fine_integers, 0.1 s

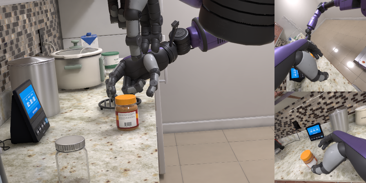R 765 -583 107, 16 82 -54, 98 -19 0, 108, tips 26 15 218, 41 149 219, 11 149 219, -17 70 115, -38 68 104. L 702 -121 326, 0 0 -100, 28 96 0, 92, tips 26 -23 218, 41 -141 219, 11 -141 219, -17 -70 116, -37 -68 104. Camera 677 1038 476, 4 -97 -22, -100 -2 -8
76488,-58292,10680,-17954,-14835,-9778,10768,2620,1489,21758,4121,14864,21940,1099,14889,21912,-1720,7025,11527,-3763,6828,10392,70153,-12119,32626,4446,31097,59,9190,2623,-2280,21779,4116,-14086,21924,1089,-14094,21927,-1722,-7012,11603,-3716,-6843,10447

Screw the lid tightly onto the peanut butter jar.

76271,-59700,12469,-17861,-14905,-9721,10762,2642,1509,21753,4118,14885,21940,1097,14909,21916,-1736,7073,11525,-3725,6843,10398,70180,-12088,32615,4439,31086,51,9230,2681,-2253,21781,4110,-14078,21926,1092,-14060,21925,-1730,-7012,11600,-3745,-6839,10405
